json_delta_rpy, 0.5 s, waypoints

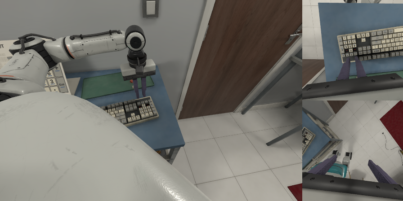R 313 -200 1265, 0 0 -100, 0 -100 0, 128. L 396 352 926, 0 0 -100, -86 51 0, 20. Base. Head 41 49. Camera 128 51 1337, 50 44 -75, 66 -75 0

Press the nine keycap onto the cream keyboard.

{"right": {"position": {"x": 0.5, "y": 0.3, "z": -0.2}}, "left": {"position": {"x": 54.5, "y": 109.6, "z": -13.5}, "rotation": {"roll": 0.0, "pitch": 0.1, "yaw": 0.5}, "grip": 0.20}, "base": {"forward": 0.1, "left": 0.0, "turn_left": 0.0}}
